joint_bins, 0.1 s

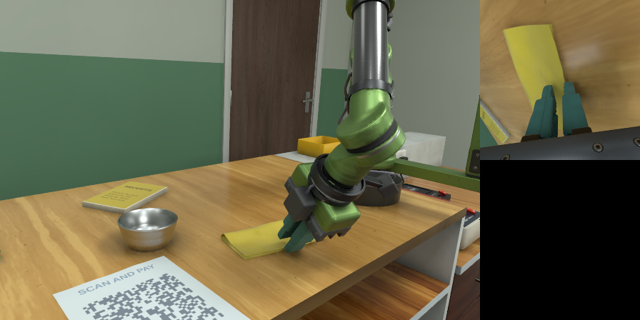R joints -23 40 10 106 -56 77 45, 336 91 21, -11 -56 -82, 17 81 -57, 13. Camera 731 423 264, -63 -74 -24, -76 65 3

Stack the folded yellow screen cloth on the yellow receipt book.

127 127 128 126 128 131 126 35
